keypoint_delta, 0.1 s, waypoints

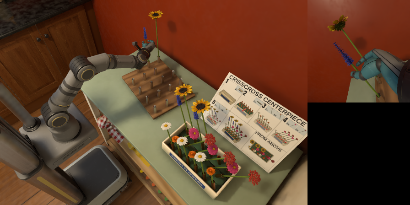R -51 804 1019, -36 28 89, 93 -2 38, 11, tips 13 23 105, 13 56 105, 5 37 62. Base. Camera 1017, -1 81 58, 100 1 0

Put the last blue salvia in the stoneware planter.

R498500500509500502495500497t500506500i500495500m500500500 B500501500
